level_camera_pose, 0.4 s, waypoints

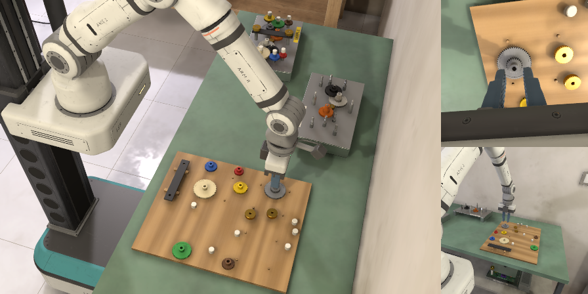R 139 981 734, 0 100 0, -31 0 -95, 22. Base. Camera 1893, 0 76 65, 100 0 0
R535745433500600500469500405022 B500500500

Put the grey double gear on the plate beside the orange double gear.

R535752434
